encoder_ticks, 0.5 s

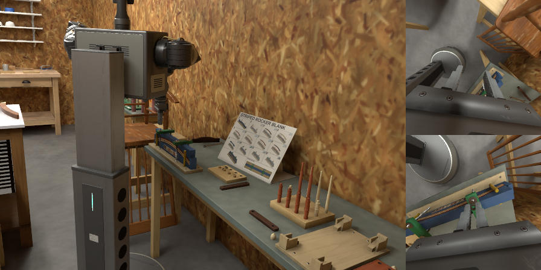R joints 89 -15 -121 71 -61 9 -134, 495 64 183, 0 0 -100, 74 67 0, 12. L joints 107 46 -117 121 -72 3 53, 447 317 307, 0 0 -100, 95 -32 0, 48. Torso joints 892. Base. Camera -1223 -903 667, 89 36 -27, 39 -92 5
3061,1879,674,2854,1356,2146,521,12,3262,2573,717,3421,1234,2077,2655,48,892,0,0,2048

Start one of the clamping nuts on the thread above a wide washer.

3061,1882,675,2858,1357,2142,525,0,3262,2572,717,3421,1234,2077,2656,48,892,0,0,2048
